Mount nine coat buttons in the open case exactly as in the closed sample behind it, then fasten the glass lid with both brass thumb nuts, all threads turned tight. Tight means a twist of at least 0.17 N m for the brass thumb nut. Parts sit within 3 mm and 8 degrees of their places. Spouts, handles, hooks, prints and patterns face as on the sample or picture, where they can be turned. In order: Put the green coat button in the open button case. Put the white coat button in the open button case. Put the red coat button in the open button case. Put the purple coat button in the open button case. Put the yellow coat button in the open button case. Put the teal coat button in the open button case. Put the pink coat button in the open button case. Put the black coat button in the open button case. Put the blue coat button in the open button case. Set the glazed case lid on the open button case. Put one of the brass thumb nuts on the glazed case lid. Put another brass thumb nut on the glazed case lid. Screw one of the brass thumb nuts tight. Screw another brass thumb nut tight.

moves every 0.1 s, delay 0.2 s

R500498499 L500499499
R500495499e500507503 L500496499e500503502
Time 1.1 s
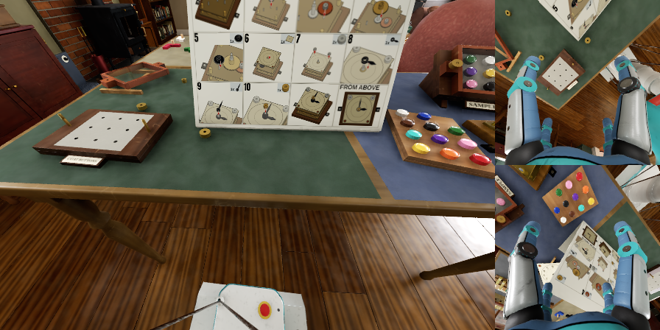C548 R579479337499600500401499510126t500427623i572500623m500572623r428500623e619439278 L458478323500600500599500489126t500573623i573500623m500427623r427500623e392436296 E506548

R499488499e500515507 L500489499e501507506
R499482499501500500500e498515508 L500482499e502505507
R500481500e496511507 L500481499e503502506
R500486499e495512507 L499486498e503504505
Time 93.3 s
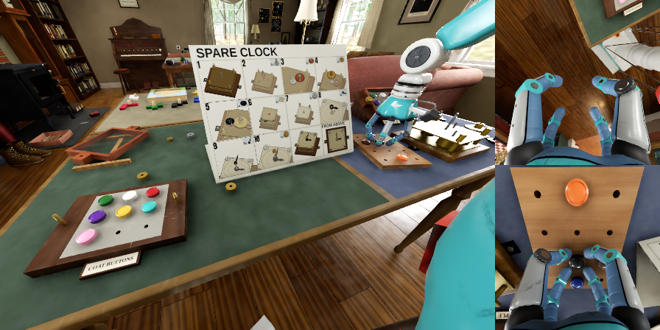C537 R605556367500600500426500568026t500481623i520500623m500520623r480500623e623453317 L391480241500600500580500560061t500537623i537500623m500463623r463500623e377444172 E463537

Rt500505500i494500500m500494500r505500500
Rt500500499i494500500m500499500r503500500
R501500499t500505497i493500496m500492496r507500496
R501492499t500512494i484500491m500483491r516500491
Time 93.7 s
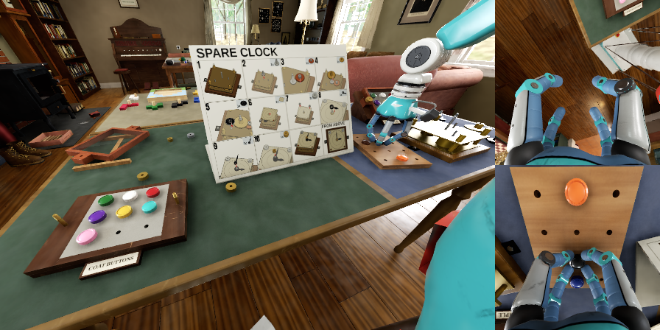C537 R605556367500600500426500568021t500484624i516500624m500518624r482500624e623453317 L391480241500600500580500560061t500537623i537500623m500463623r463500623e377444172 E463537

R500482499500499500500t500517491i477500485m500475485r524500486
R496468495t500517491i476500485m500475485r524500486
R492461487500498500500
R484470473
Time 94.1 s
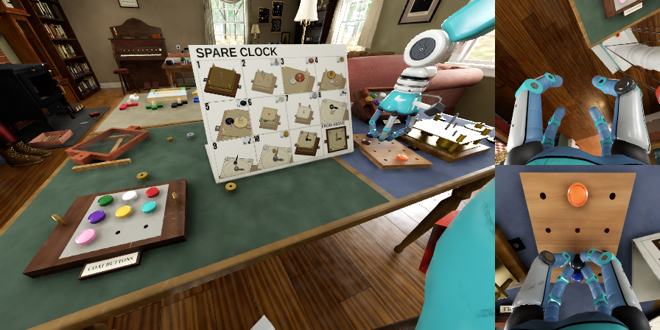C537 R604549366500600500426500567017t500485623i515500623m500516623r484500623e623447314 L391480241500600500580500560061t500537623i537500623m500463623r463500623e377444172 E463537

R476485461500499501500
R470494458499498501500
R464497462
R458498469500499500500
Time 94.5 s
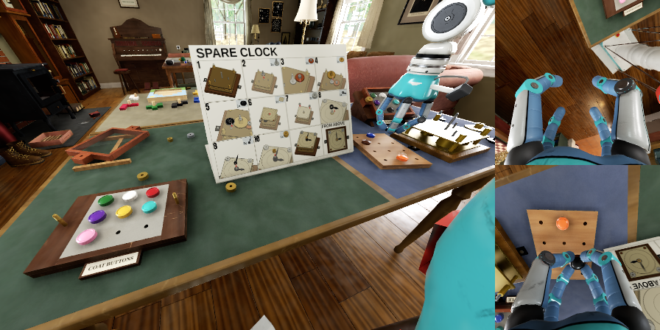C537 R595541352500600500424500565017t500485623i515500623m500516623r484500623e623436308 L391480241500600500580500560061t500537623i537500623m500463623r463500623e377444173 E463537

R454499475500498500500
R452499479
R451499480500499500500
R451499481500499500500
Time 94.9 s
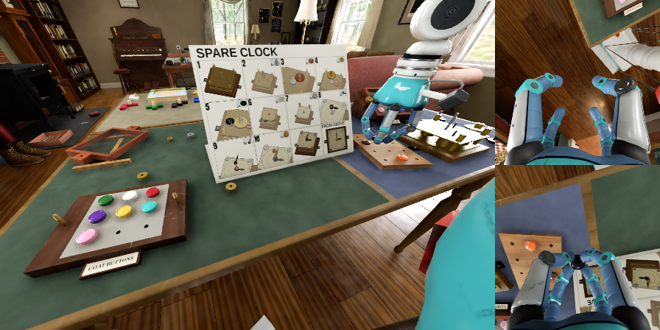C537 R575541340500600500422500563017t500485623i515500623m500516623r484500623e623440311 L391480241500600500580500560061t500537623i537500623m500463623r463500623e377444172 E463537

R451499481500498501500e490536525
R451499481
R451498481500498500500
R451499480
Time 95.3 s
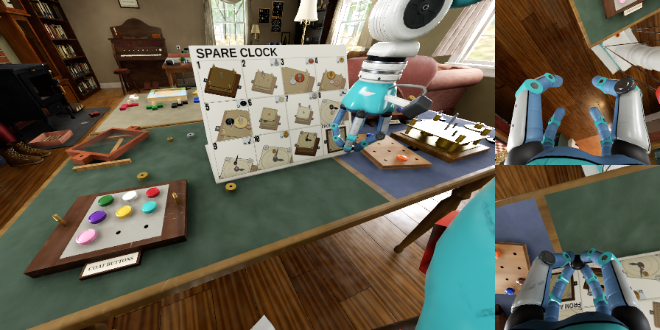C537 R553541332500600500421500561017t500485623i515500623m500516623r484500623e618456322 L391481241500600500580500560061t500537623i537500623m500463623r463500623e377444172 E463537

R451499480500499500500
R451499481500498501500
R451499481
R451499480500499500500e444530519
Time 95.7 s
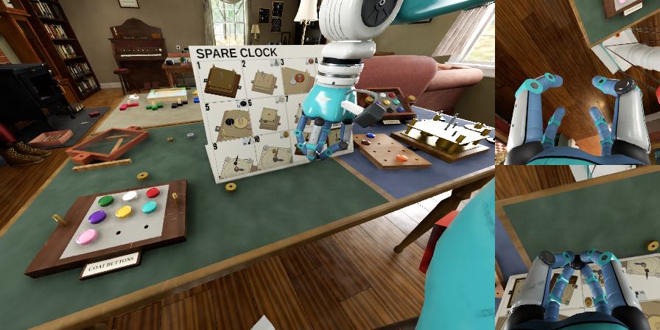C537 R532541323500600500419500559017t500485623i515500623m500516623r484500623e603475334 L391481241500600500580500560061t500537623i537500623m500463623r463500623e377444172 E463537

R451499480501498500500
R451499481
R452499480500499500500
R452499480500498500500
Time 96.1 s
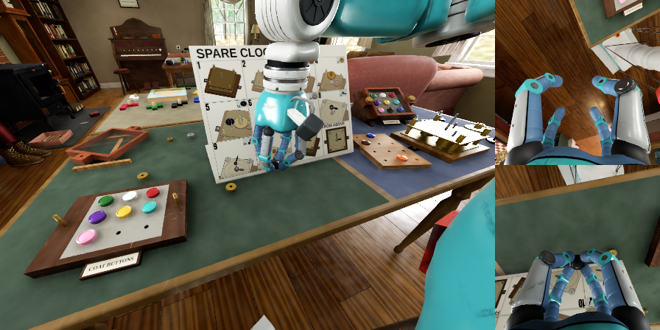C537 R510541315500600500418500558017t500485623i515500623m500516623r484500623e578487341 L391481241500600500580500560061t500537623i537500623m500463623r463500623e377444172 E463537

R451498481500498501500
R450498481
R451499480500499501500
R451499480500498500500
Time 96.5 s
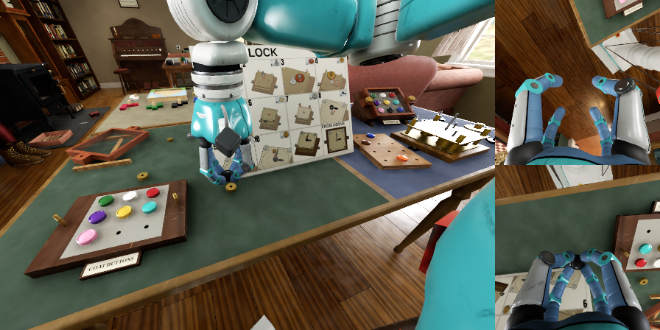C537 R488541306500600500417500556017t500485623i515500623m500516623r484500623e553493339 L391481241500600500580500560061t500537623i537500623m500463623r463500623e377444172 E463537

R451499480500498500500
R451498480
R452499481500498501500
R455506482
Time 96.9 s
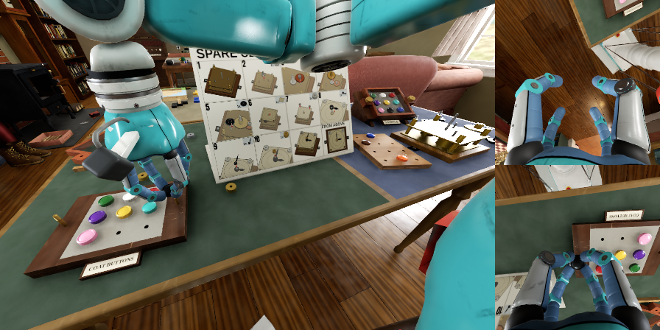C537 R466541297500600500416501554017t500485623i515500623m500516623r484500623e530493332 L391481241500600500580500560061t500537623i537500623m500463623r463500623e377444172 E463537

R462512484500498501500
R477516490
R491515496501499501500
R498509499e498501498
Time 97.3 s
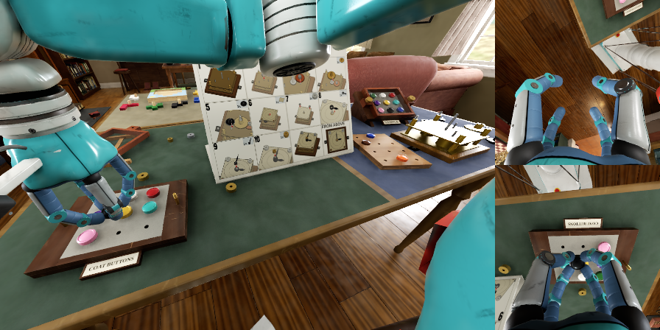C537 R451546291500600500414500552017t500485623i515500623m500516623r484500623e517494322 L391481241500600500580500560061t500537623i537500623m500463623r463500623e377444172 E463537

R500503499500499500500
hold
hold
R501505499
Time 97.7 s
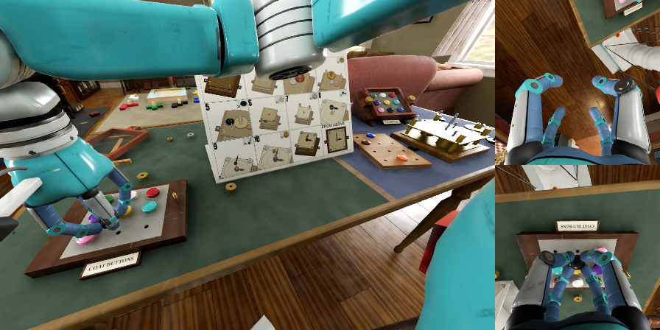C537 R450549291500600500414500551017t500485623i515500623m500516623r484500623e516494321 L391481241500600500580500560061t500537623i537500623m500463623r463500623e377444172 E463537

R501511499
R501512499
R500509499
R500507500
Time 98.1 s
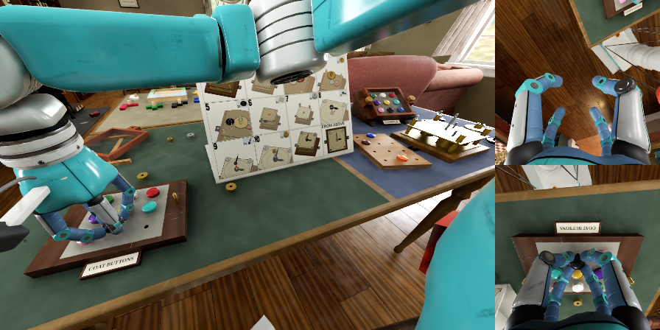C537 R450553291500600500414500551017t500485623i515500623m500516623r484500623e516496321 L391481241500600500580500560061t500537623i537500623m500463623r463500623e377444172 E463537

R500505500
R501503500
R501500499
hold
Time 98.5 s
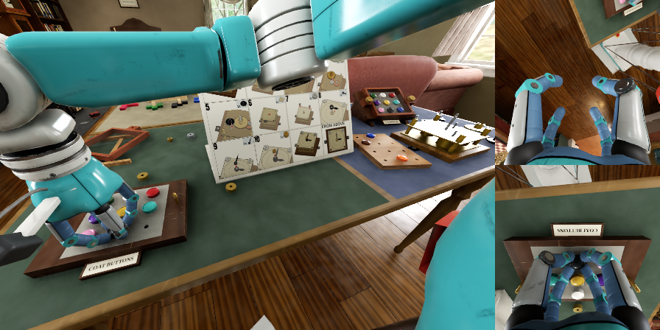C537 R450555291500600500414500551017t500485623i515500623m500516623r484500623e516498320 L391481241500600500580500560061t500537623i537500623m500463623r463500623e377444172 E463537

hold
Rt500512494i482500490m499481490r518500491
R500498500t500504498i493500497m500493497r506500497
Rt500499500i501500500m500501500r499500500
Rt500498500i502500500m500502500r498500500
R501498499t500497500i503500500m500503500r497500500
R501496499t500496500i504500500m500504500r496500500
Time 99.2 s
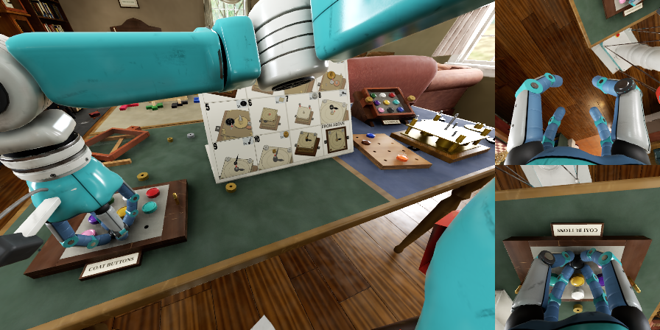C537 R450555291500600500414500551021t500483623i516500623m500517624r482500623e516498320 L391481241500600500580500560061t500537623i537500623m500463623r463500623e377444172 E463537

R501488500500501500500t500494500i507500500m500506500r494500500
R502479501500502500500r496500500
R511470504
R523467508500501500500
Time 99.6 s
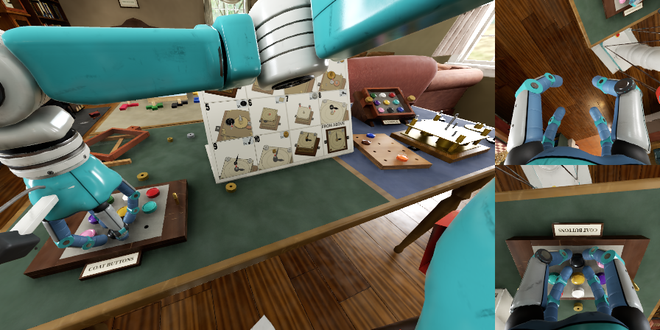C537 R450552291500600500414500552030t500478623i521500623m500522623r478500623e516496321 L391481241500600500580500560061t500537623i537500623m500463623r463500623e377444172 E463537

R537477514500502500500
R548490518
R553497519500502500500
R553499519e551499522
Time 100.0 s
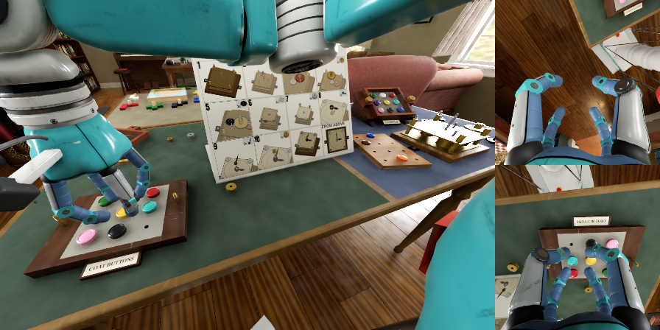C537 R462542296500600500416500554035t500476623i524500623m500524624r476500623e529493331 L391481241500600500580500560061t500537623i537500623m500463623r463500623e377444172 E463537

R552499519500502499500
R552499519
R552499519499501499500
R552499519499502500500
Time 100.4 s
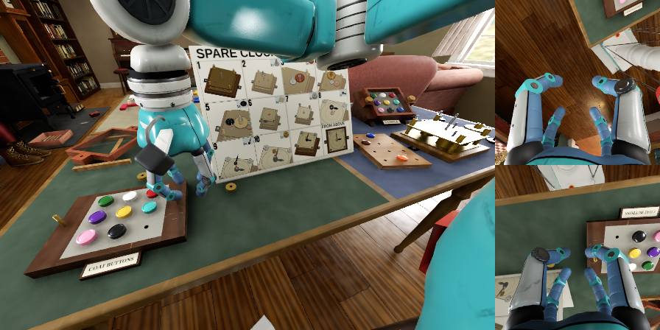C537 R485541304500600500417499556035t500476623i524500623m500524624r476500623e552493339 L391481241500600500580500560061t500537623i537500623m500463623r463500623e377444172 E463537

R552498519
R551498519500501499500
R551499520500501499500
R552499520500502500500
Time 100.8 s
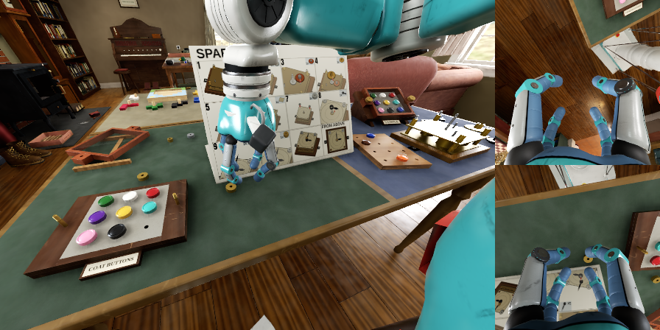C537 R508541313499600500418500557035t500476623i524500623m500524624r476500623e578487340 L391481241500600500580500560061t500537623i537500623m500463623r463500623e377444172 E463537

R552499519500502500500
R552499519
R551499519500502499500
R551499519
